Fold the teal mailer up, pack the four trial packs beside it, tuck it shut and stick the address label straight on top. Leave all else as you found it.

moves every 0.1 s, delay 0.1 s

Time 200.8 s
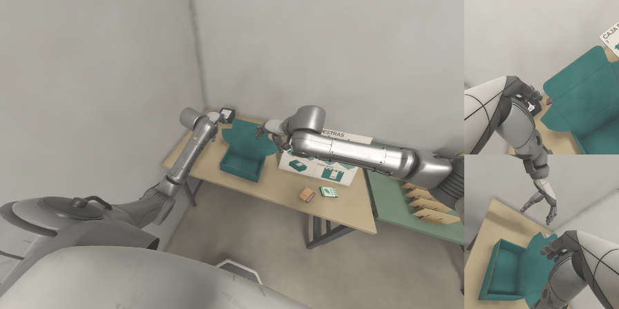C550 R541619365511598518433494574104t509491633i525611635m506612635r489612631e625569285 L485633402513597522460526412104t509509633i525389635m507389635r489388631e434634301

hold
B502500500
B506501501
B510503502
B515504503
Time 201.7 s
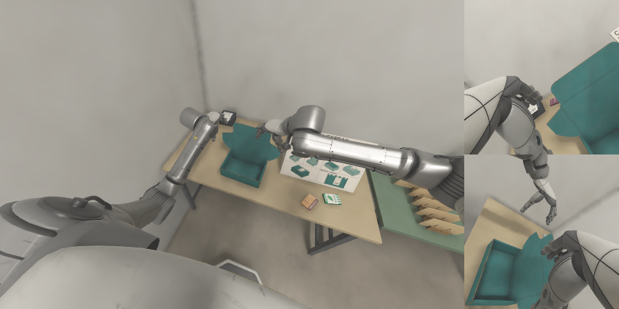C550 R541619366511598518433494574104t509491633i525611635m506612635r489612631e624569286 L485632403513597522460526412104t509509633i525389635m507389635r489388631e434634302

B537508507
B541509508
B544510508
B547511508
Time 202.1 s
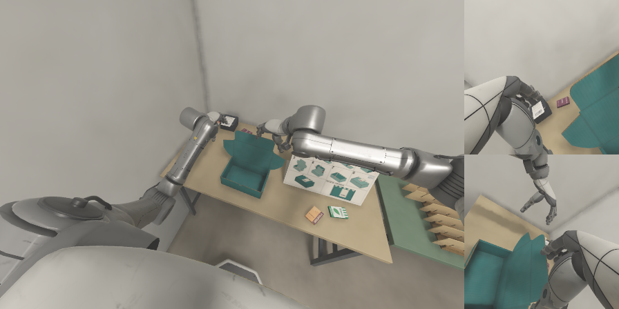C550 R541619366511598518433494574104t509491633i525611635m506612635r489612631e625569286 L485632403513597522460526412104t509509633i525389635m507389635r489388631e435634302

R500499499 B549511508
B551512509
B552512510
B554513510
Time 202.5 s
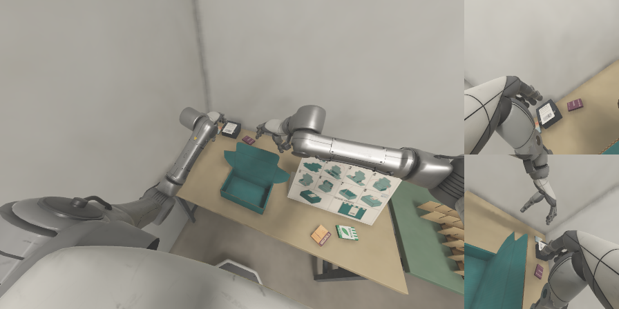C550 R541619365511598518433494574104t509491633i525611635m506612635r489612631e625569286 L485632402513597522460526412104t509509633i525389635m507389635r489388631e434634302

B555513510
B556513509
B556512509
B555512510
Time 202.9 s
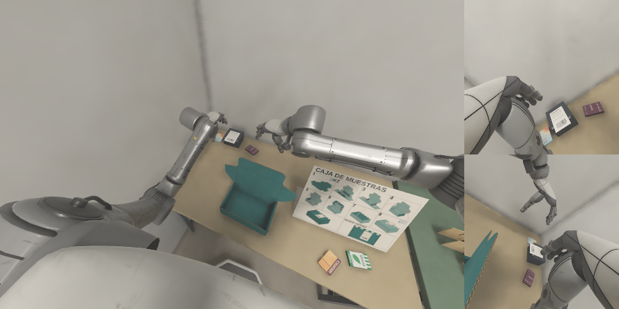C550 R541619365511598518433494574104t509491633i525611635m506612635r489612631e625569286 L485633402513597522460526412104t509509633i525389635m507389635r489388631e435634302

B553512510
B552512509
B550512509
B548512509
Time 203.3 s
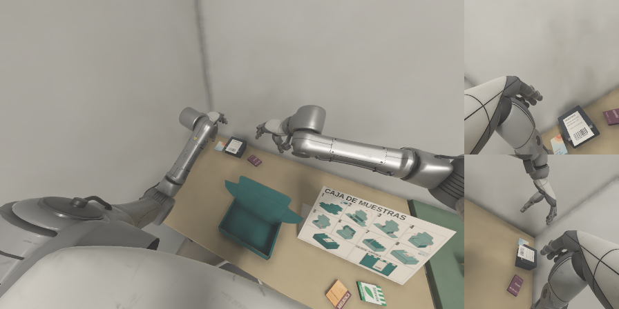C550 R541619365511598518433494574104t509491633i525611635m506612635r489612631e625569285 L485632402513597522460526412104t509509633i525389635m507389635r489388631e434634301

B546511508
B543510507
B540509507
B536508507
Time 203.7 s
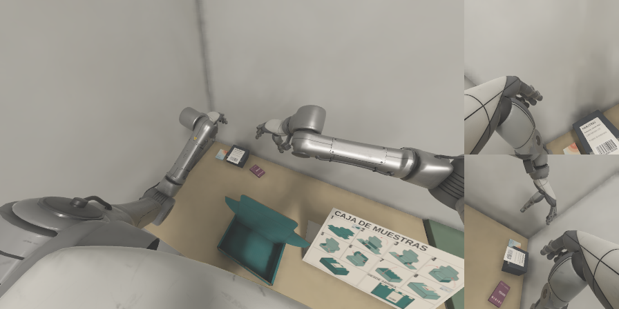C550 R541619365511598518433494574104t509491633i525611635m506612635r489612631e625569285 L485633402513597522460526412104t509509633i525389635m507389635r489388631e434634301

B532507506
B527506505
B523505504
B519504503
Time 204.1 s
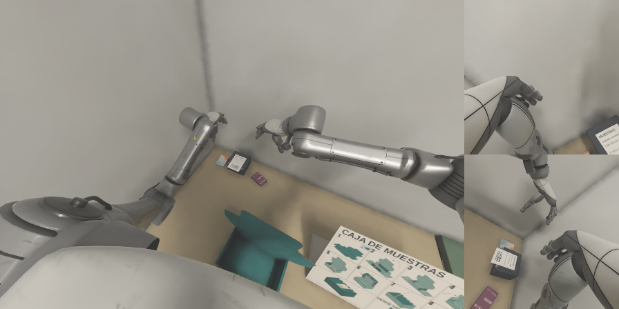C550 R541619365511598518433494574104t509491633i525611635m506612635r489612631e625569285 L485633402513597522460526412104t509509633i525389635m507389635r489388631e434634301

B514503502
B509502502
hold
hold
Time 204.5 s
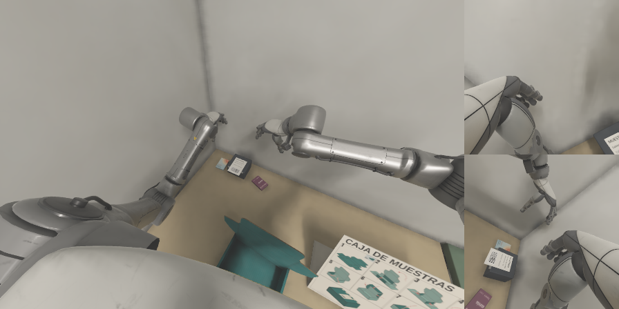C550 R541619365511598518433494574104t509491633i525611635m506612635r489612631e625569285 L485633402513597522460526412104t509509633i525389635m507389635r489388631e434634301

hold
hold
hold
hold
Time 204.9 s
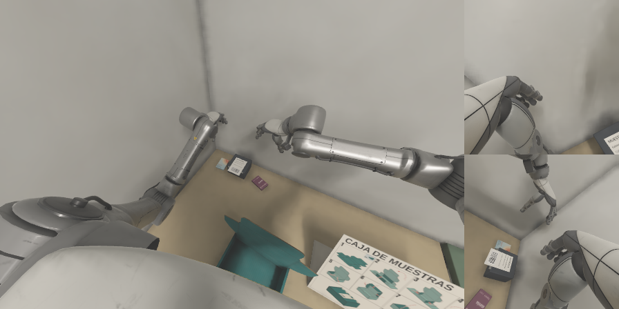C550 R541619365511598518433494574104t509491633i525611635m506612635r489612631e625569286 L485632402513597522460526412104t509509633i525389635m507389635r489388631e434634302

hold
hold
hold
R501522499498501501500 L501517499498500501500
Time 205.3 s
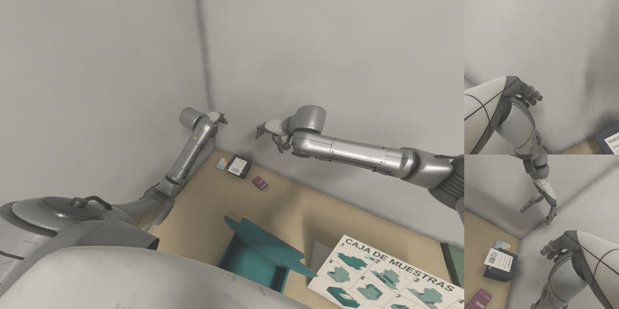C550 R541619365511598518433494574104t509491633i525611635m506612635r489612631e625569286 L485632402513597522460526412104t509509633i525389635m507389635r489388631e434634302

R501546501496501502500 L502536500496499502500
R501557502496501503500 L502546501495499503500
R502556502496501503500 L502545501495499503500
R501556501496501503500 L502544500495499503500
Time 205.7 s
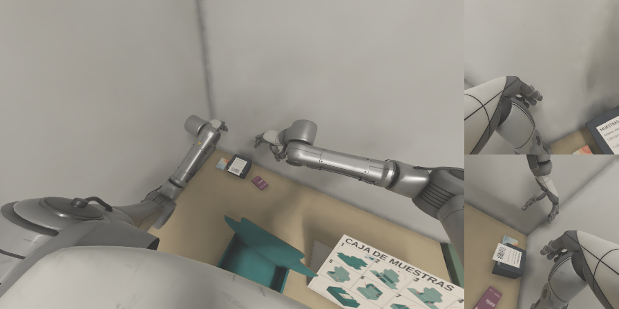C550 R542640366507599511434497575104t509491633i525611635m506612635r489612631e621582284 L486650403509598515460518410104t509509633i525389635m507389635r489388631e436636298

R501556500496502503500e487529496 L501543499495499503500
R501555500497501503500e485527497 L501543499495500503500
R500555500497500503500e483527497 L501544500496500503500
R501556500497500502500e481526498 L501544500496500503500
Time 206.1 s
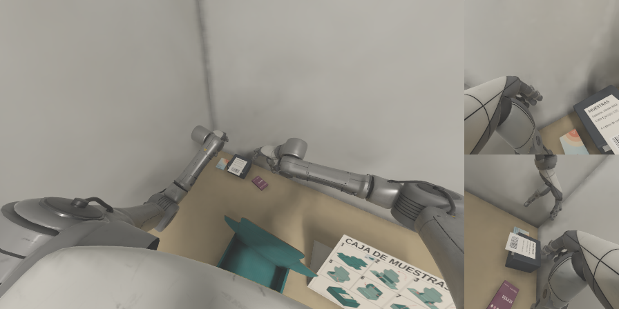C550 R542667367503600504435499576104t509491633i525611635m506612635r489612631e615593282 L486672403504600507460508409104t509509633i525389635m507389635r489388631e439637297

R501556500498501502500e479525499 L501544500496500503500
R501555500498501502500 L501543500496500503500
R500551499498500502500 L501540500496499503500
R500532499 L501525500
